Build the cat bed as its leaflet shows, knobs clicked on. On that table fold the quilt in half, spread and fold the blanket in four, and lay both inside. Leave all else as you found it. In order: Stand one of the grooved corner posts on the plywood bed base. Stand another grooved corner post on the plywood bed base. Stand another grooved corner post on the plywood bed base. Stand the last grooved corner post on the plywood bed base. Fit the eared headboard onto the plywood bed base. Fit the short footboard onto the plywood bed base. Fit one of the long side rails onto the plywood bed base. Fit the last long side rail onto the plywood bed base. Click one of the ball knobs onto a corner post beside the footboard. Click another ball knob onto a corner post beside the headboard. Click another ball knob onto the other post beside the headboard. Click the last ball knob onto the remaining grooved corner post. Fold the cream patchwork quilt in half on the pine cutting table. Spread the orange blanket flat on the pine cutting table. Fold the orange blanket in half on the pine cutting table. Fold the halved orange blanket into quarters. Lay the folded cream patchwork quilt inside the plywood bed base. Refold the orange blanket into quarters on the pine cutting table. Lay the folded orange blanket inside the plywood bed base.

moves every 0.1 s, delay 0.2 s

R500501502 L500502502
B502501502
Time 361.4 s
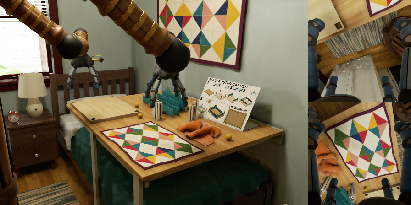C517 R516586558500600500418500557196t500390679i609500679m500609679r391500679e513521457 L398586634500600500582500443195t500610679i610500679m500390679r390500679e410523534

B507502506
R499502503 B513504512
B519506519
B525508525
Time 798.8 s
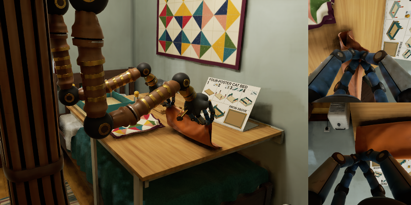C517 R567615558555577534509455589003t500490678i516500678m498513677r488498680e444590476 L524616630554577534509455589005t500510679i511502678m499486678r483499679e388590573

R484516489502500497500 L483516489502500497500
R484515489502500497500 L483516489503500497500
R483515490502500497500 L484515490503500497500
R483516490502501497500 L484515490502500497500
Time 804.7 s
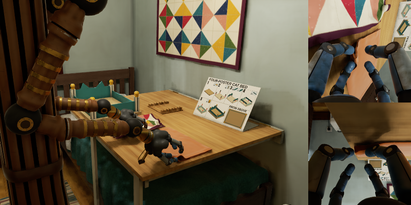C517 R526645532567562541501444583050t500465679i534500679m500534679r466500679e393573450 L482645604567561542500444583049t500535679i534500679m500466679r466500679e339575542

R488482500495499508500e498498495 L494483498497503509500
R492482503492500511500e509505497 L499482501495504512500
R494483505491500513500 L502482503494504515500
R495481507491500514500 L504481504494505517500
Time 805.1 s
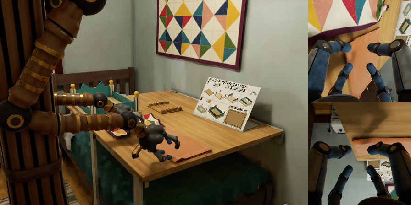C517 R519637530562569538504448586060t500460679i539500679m500539679r460500679e391572448 L478637602562569538507447585060t500540679i540500679m500460679r461500679e336575547

R494480508491500514500 L504481505494505517500
R494482507492500513500 L504482505494504515500
R495484505493500511500 L503484504495504513500
R496488504494500509500 L502488502496503510500
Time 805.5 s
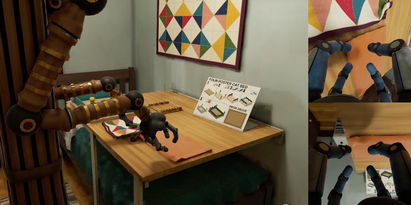C517 R516630533548582530512460591060t500460679i540500679m500540679r460500679e397576452 L478630603549583529523456587060t500540679i540500679m500460679r461500679e344581554

R498492503496500506500 L502491501497502507500
R499496502498499503500
L500499500
L499501500500500501500
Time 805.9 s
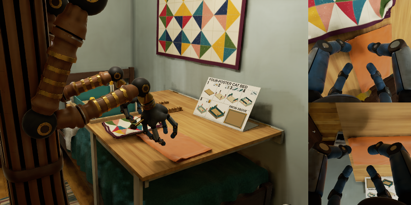C517 R514624535537590523517469594060t500460679i540500679m500540679r460500679e406581457 L479624604536590522533465588060t500540679i540500679m500460679r461500679e356586560

hold
hold
hold
hold
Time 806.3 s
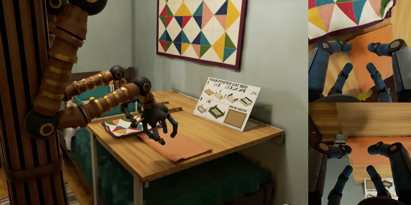C517 R514624535536590522517470594060t500460679i540500679m500540679r460500679e407582457 L479624604535591522533466588060t500540679i540500679m500460679r461500679e357586560

hold
L501500498
L504501497499500499500
L507502497498500499500
L510503496498500499500
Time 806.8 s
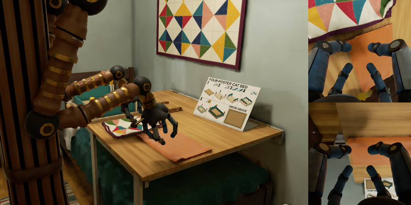C517 R514624535536590523517470594060t500460679i540500679m500540679r460500679e407582457 L480624604536591521533466588060t500540679i540500679m500460679r461500679e358586560

L514503494498500499500e514503502
L517503493497501499500e517504503
L519503492496501499500e519504506
L521503492495500499500e520504508
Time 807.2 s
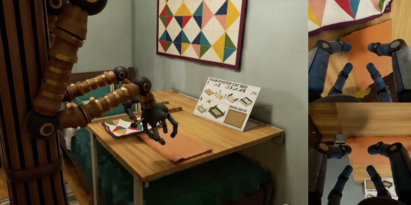C517 R514624535536590522517470594060t500460679i540500679m500540679r460500679e407582457 L486625601537591518533469589060t500540679i540500679m500460679r461500679e363587561

L524502492495500499500e522504509
L526503491495501499500e524504510
L527502492495501499500e525503512
L528501492495501499500e527503514
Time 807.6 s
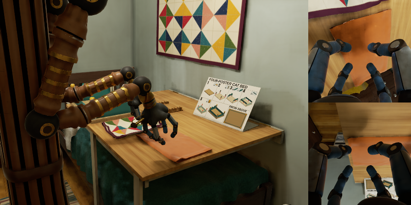C517 R514624535536590522517470594060t500460679i540500679m500540679r460500679e407582457 L496626598538592512533475591060t500540679i540500679m500460679r461500679e370589564

L529500493495501499500e529502515
L530500494495501500500e530501517
L530500495495501500500
L529499497495501500500
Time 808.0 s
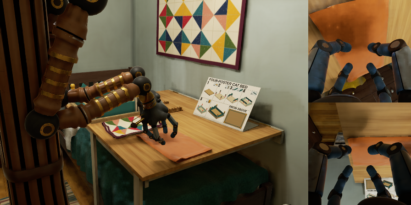C517 R514624535536590522517470594060t500460679i540500679m500540679r460500679e407581457 L510627593538593503534483592060t500540679i540500679m500460679r461500679e385590571

L528499498495501501500
L527498501496501502500
L525498504496501502500e531495526
L523498506496500503500e529493528
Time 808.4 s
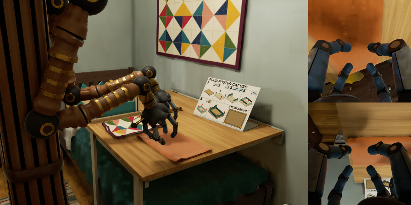C517 R514624535536591522517470594060t500460679i540500679m500540679r460500679e407581457 L523626592535593497536490593060t500540679i540500679m500460679r461500679e399589580

L521499510497500503500e528491529
L520498511498500503500e527490529
L517499515498499504500e526489530
L514499518499499505500e525487530
